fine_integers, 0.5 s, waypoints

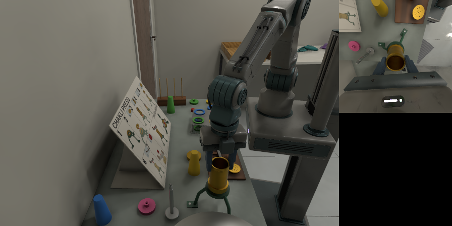R 284 512 170, 0 1 -100, -94 -33 0, 51. Base. Camera 291 984 607, 23 -83 -50, -97 -25 -4
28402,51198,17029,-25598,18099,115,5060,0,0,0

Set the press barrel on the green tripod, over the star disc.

28433,51027,17100,-19140,24901,160,4038,0,0,2
